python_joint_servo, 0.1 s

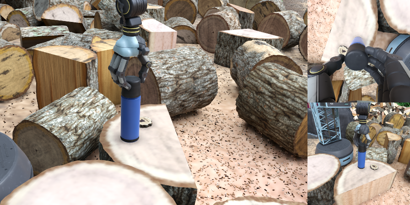R joints -25 68 -46 106 75 44 108, 680 -108 558, 1 0 -100, -99 -11 -1, 66, tips 0 -52 175, 30 26 177, 0 38 177, -30 26 177. Torso joints 360. Camera 187 -1150 1026, 45 78 -43, 88 -48 6
arm.servo_j([-0.434, 1.189, -0.801, 1.842, 1.304, 0.759, 1.890])
arm.gripper.move(0.066)
arm.move_thumb(0.000, -0.052, 0.175)
arm.move_index(0.030, 0.026, 0.177)
arm.move_middle(0.000, 0.038, 0.177)
arm.move_ring(-0.030, 0.026, 0.177)
torso.move(0.360)

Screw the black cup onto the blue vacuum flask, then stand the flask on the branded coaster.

arm.servo_j([-0.446, 1.245, -0.813, 1.823, 1.338, 0.790, 2.194])
arm.gripper.move(0.051)
arm.move_thumb(0.000, -0.020, 0.170)
arm.move_index(0.030, 0.013, 0.174)
arm.move_middle(0.000, 0.021, 0.174)
arm.move_ring(-0.030, 0.014, 0.174)
torso.move(0.358)
